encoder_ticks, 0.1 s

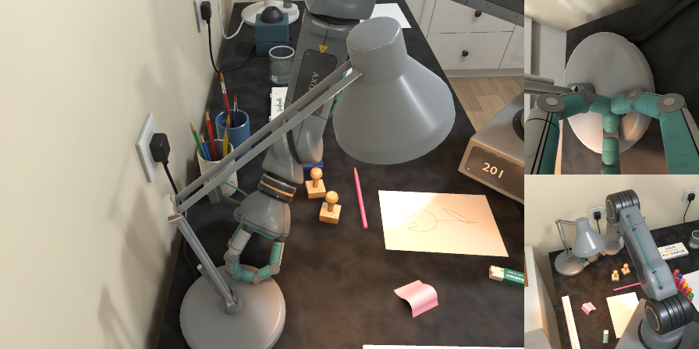R joints 39 61 108 108 47 2, 599 -252 28, 72 14 -68, -67 -12 -73, 0, tips 0 -8 133, 6 3 133, -7 2 133. Torso joints 514. Camera 801 68 624, -47 -55 -69, -73 68 -5
2488,2737,3276,3278,2581,2071,0,0,-8,133,6,3,133,-7,2,133,514

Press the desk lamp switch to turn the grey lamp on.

2487,2736,3278,3282,2582,2067,0,0,-4,132,2,1,131,-3,1,131,513
